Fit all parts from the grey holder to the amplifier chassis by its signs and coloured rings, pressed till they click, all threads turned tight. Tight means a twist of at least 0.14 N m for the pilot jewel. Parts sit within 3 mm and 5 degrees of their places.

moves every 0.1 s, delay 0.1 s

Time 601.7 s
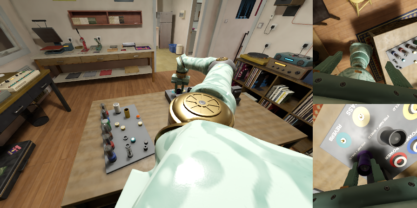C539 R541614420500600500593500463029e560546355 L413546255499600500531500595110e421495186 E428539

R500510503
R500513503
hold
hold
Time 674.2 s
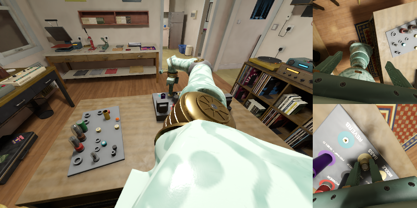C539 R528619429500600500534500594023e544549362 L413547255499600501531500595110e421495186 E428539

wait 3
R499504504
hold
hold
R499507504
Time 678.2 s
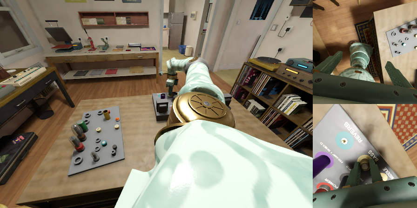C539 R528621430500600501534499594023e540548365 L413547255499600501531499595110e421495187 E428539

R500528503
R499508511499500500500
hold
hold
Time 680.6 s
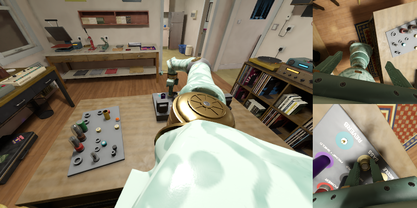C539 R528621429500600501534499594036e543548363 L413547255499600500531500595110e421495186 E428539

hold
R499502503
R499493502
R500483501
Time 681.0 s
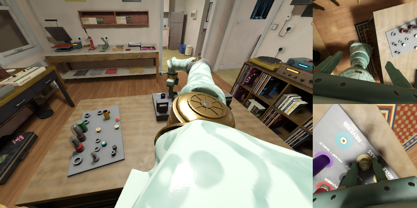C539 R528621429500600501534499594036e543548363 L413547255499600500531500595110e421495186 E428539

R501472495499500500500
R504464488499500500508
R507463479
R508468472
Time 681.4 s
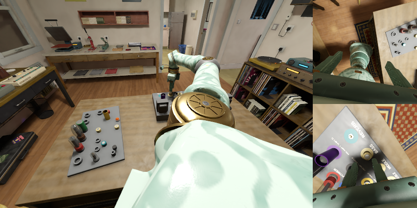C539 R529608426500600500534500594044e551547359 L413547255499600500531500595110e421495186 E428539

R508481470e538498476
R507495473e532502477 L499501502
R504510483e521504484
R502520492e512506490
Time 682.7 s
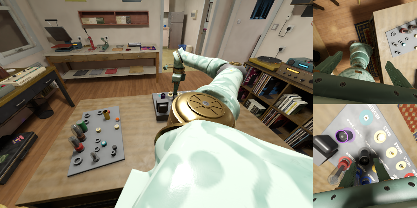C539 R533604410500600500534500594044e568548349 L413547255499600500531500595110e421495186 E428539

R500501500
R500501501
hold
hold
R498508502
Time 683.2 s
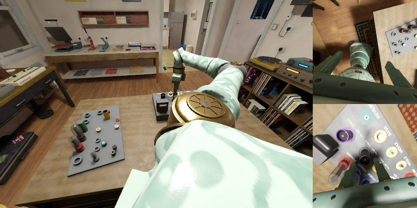C539 R534604410500600500534500594044e568548349 L413547255499600500531500595110e421495186 E428539

R498515502
R498520503
R499522503
R499519502
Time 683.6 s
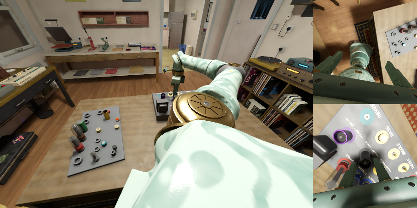C539 R533609410500600500534500594044e567549350 L413547255499600501531500595110e421495186 E428539

R499515501
R499510502
R500505502
hold
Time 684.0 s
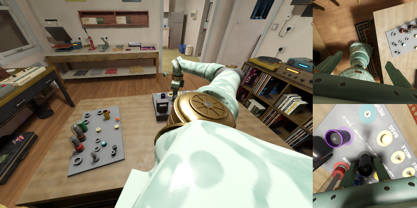C539 R533615410500600500534500594044e567551350 L413547255499600501531500595110e421495186 E428539

R499502502500499500460
R499502502500500500460
R499502502500500500468
hold
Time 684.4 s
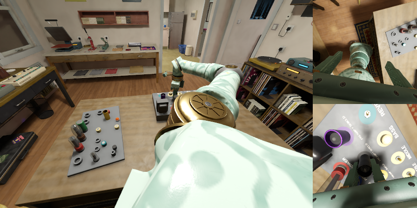C539 R533615410500600500534500594029e567551350 L413547255499600500531500595110e421495186 E428539

hold
hold
R500505502e505504496 Le499499492
R499509502e504505496
R499513502e504503496
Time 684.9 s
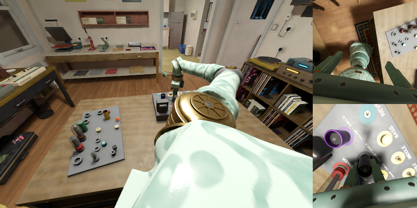C539 R533616411500600501534500594029e567552350 L413547255499600501531500595110e421495186 E428539

R499516502e504504496
R500516502e504506496
Re504503497
hold
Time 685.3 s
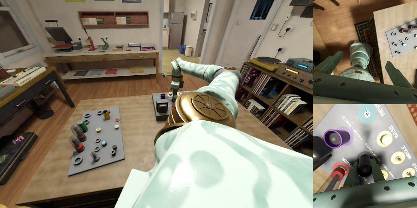C539 R533616411500600501534499594029e566552351 L413548256499600501531500595110e421495187 E428539

hold
R499511502
R499506502
R499503501
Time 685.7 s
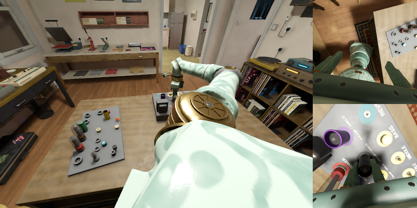C539 R533616411500600500534500594029e566552351 L413547255499600501531500595110e421495187 E428539

R499501501
hold
hold
R499500501500500500513
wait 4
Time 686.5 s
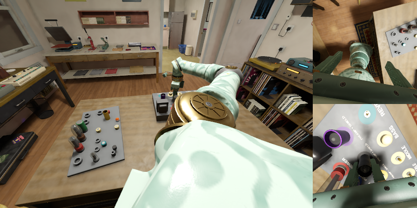C539 R533616410500600500534500594029e567552349 L413547255499600500531500595110e421495186 E428539

hold
hold
hold
R499501503
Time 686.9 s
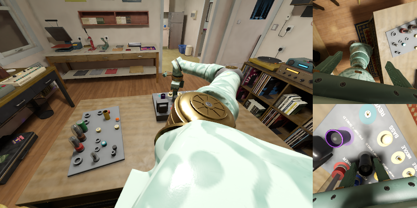C539 R533615410500600501534500594042e567551350 L413547255499600501531500595110e421495186 E428539

R499491502
R498479501e506495496
R497466499e506490496
R494459497e507485495
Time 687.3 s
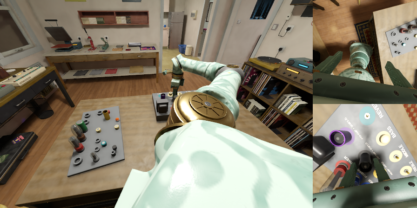C539 R533610410500600501534499594042e567550349 L413547255499600500531500595110e421495186 E428539

R487465491499498500500e505485497
R478476485499497499500e503491498
R468492478500495499500
R461506472500494500500
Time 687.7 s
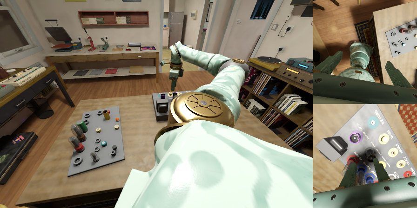C539 R525594404500600501531499595042e568545349 L413547255499600500531500595110e421495186 E428539

R459511469499493500500
R458511469499492500500e495506504
R458511468499492501500e492507506
R458511468499492501500e489506508
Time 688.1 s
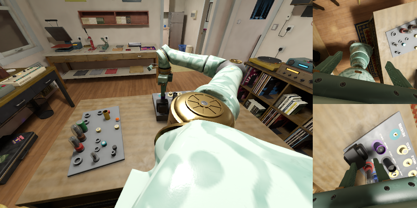C539 R510597392501600501521499598042e566547351 L413547255499600500531500595110e421495186 E428539

R458512468499491500500
R457512469499491500496
R457512469499491501500
R457511468500490501500
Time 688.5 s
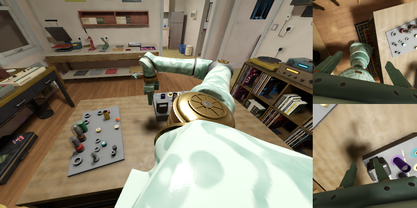C539 R491602378501600501508499600038e558548356 L413548255499600500531500595110e421495186 E428539

R458511468500490500500
R458512468499491500500
R457513468499491501500
R457513469499491501500
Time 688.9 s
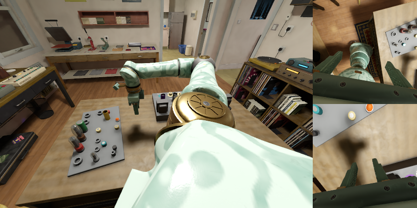C539 R470607361500600501492499600038e539545364 L413548255499600500531500595110e421495186 E428539

R458514469499492500500
R458515469500492500500
R458516469500492501500e448497502
R459518470499493501500
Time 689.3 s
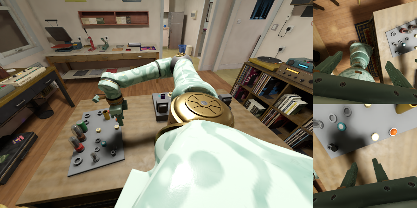C539 R454612349501600501481499598038e522545367 L413548255499600500531500595110e421495186 E428539

R461520472499495501500
R466523474499496501500
R476523483500497501500
R486522491500498500500
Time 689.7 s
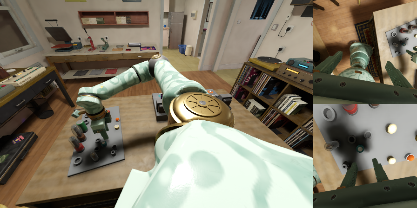C539 R438620336500600500472500596038e501547365 L413548255499600500531500595110e421495186 E428539

R493515497
R497508501
R499504502500500501500
hold
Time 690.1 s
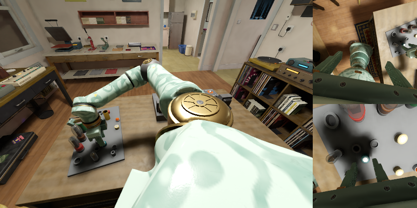C539 R434627333500600500471500596038e495549363 L413548255499600500531500595110e421495186 E428539

hold
R497507502
R496514502
R497517502
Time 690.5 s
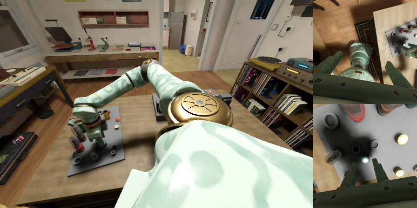C539 R434629333500600501471499596038e495551363 L413548255499600500531500595110e421495186 E428539

R498515502
R499510502
R500505501
hold
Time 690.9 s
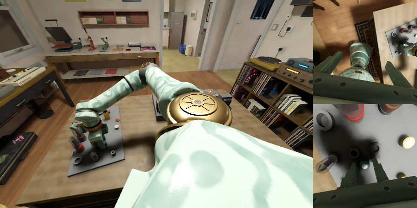C539 R433633333500600501471499596038e494553362 L413548255499600500531500595110e421495186 E428539

hold
R499501501500500500462
hold
hold
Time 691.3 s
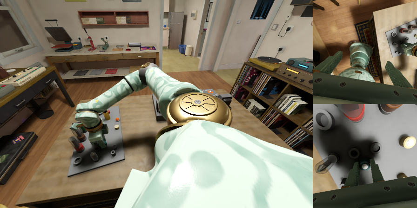C539 R433634333500600501471499596023e494553362 L413548255499600500531500595110e421495186 E428539

hold
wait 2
R502492505
R507482511
R517478523
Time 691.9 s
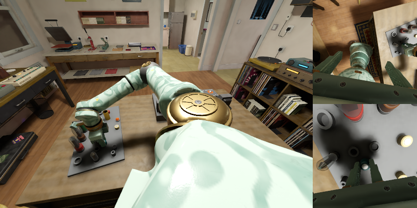C539 R435630335499600501471499596023e497551363 L413548255499600500531500595110e421495186 E428539

R526479533
R530482539
R532485541
R532487541
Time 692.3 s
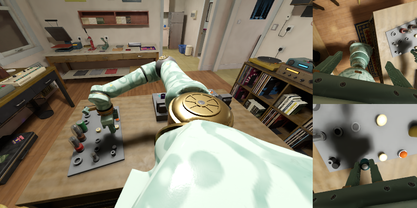C539 R446621348499600501471499596023e510547366 L413548255499600501531500595110e421495186 E428539

R532488542500501499500
R533488543
R533489543
R532490542
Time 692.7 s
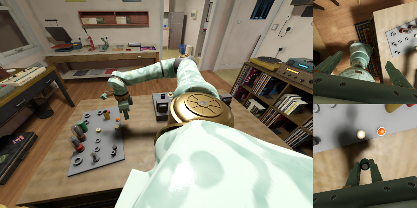C539 R463615369499600500471500596023e533546365 L413548255499600501531500595110e421495186 E428539

R533491542
R532491543
R533492543500501499500e523503492
R533492543e520504492
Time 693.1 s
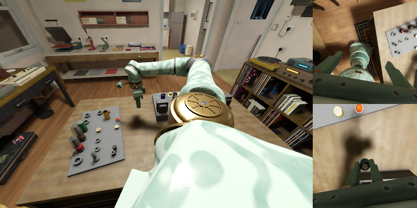C539 R476610384499600500471500596023e542546363 L413547255499600501531500595110e421495186 E428539

R532493543e516502493
R532494543e512499494
R533494543e509499495
R533496543500501500500e505500498
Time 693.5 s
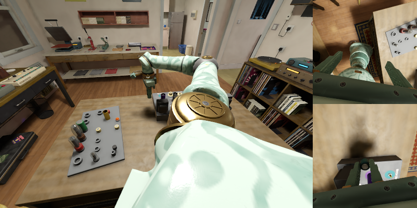C539 R494606405500600500472500596023e548546361 L413547255499600501531500595110e421495186 E428539

R532498544
R531501543
R529505539501500499500
R521512530
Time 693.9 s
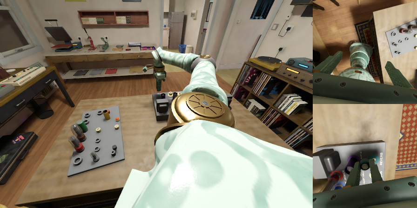C539 R509605422499600499473500596023e545546362 L413547255499600501531500595110e421495186 E428539

R512517520
R504513511
R501508505
hold
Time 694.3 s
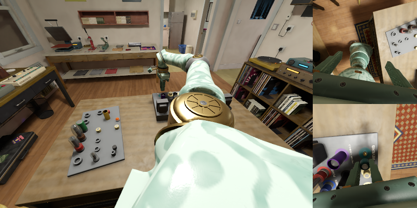C539 R512610427500600500473500596023e541546363 L413547255499600501531500595110e421495186 E428539

hold
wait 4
R499503503
hold
hold
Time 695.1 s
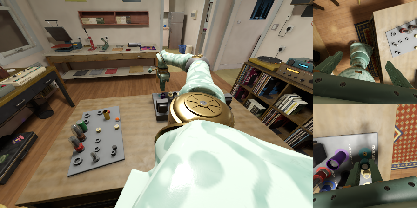C539 R512610427500600500473500596023e541546363 L413547255499600500531500595110e421495186 E428539

hold
R495509502
R492517502
R494518503
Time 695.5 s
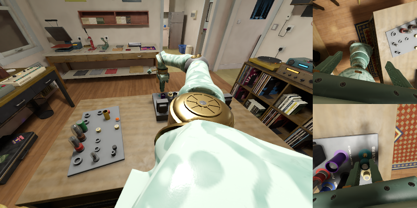C539 R510613427500600500473500596023e539546364 L413547255499600501531500595110e421495186 E428539

R497515503
R499511502
R500508502
R499507503
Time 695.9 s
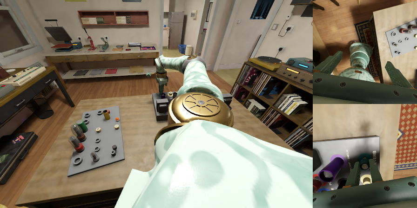C539 R510618427500600500473500596023e538547364 L413547255499600501531500595110e421495186 E428539

R499506503
hold
hold
hold
R499507503
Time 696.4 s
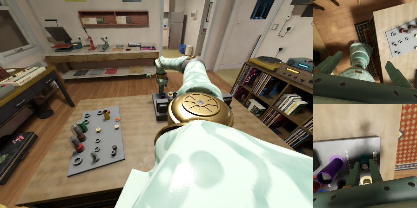C539 R510619427500600500473499596023e537547364 L413547255499600500531500595110e421495186 E428539

R499512503
R499513503
R499514503
R499519504
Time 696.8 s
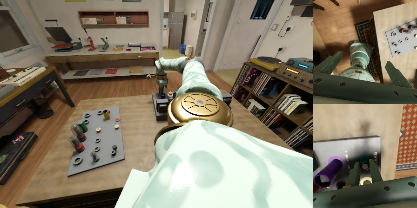C539 R510620427500600501473499596023e536547365 L413547255499600501531500595110e421495187 E428539

R499523504
hold
R499523503
hold
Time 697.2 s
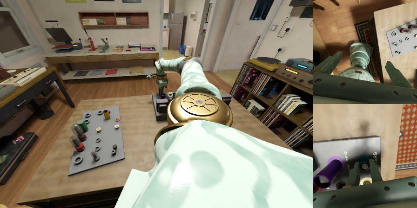C538 R510621428500600502474498596023e535548367 L413547256499600501531499595110e421495188 E428539

hold
R499514503
R499507503
R498503503
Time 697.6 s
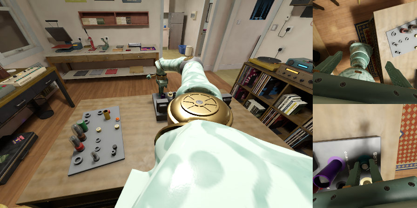C539 R510621427500600501473499596023e535547365 L413547255499600501531500595110e421495187 E428539

R498501503
R498500503
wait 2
R498500503500500500513
hold
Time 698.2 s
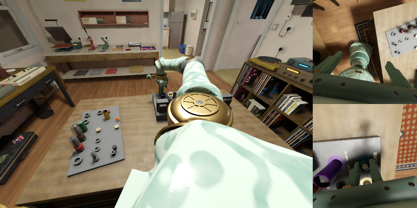C539 R510621427500600501473499596023e537547364 L413547255499600500531500595110e421495186 E428539

hold
hold
R500501503
R499492502
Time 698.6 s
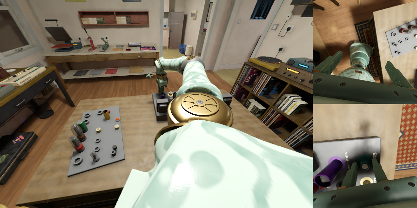C539 R510620427500600501473499596036e537547365 L413547255499600501531500595110e421495186 E428539

R497480499
R492469491499500500500
R486464482
R479468473e525501491 Le499499492
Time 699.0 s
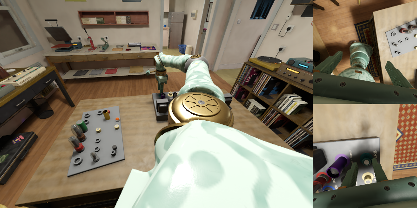C539 R508611424500600500473500596036e541546363 L413547255499600500531500595110e421495186 E428539

R474475465500501500500
R471483460
R470489458
R469494457
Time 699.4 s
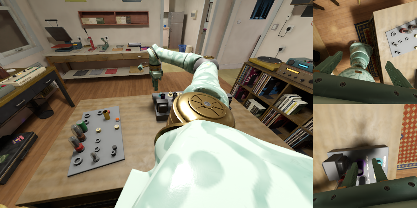C539 R496598407499600501474499597036e549546360 L413547255499600500531500595110e421495186 E428539

R469498456
R468501456499501500500
R468503456
R468504455
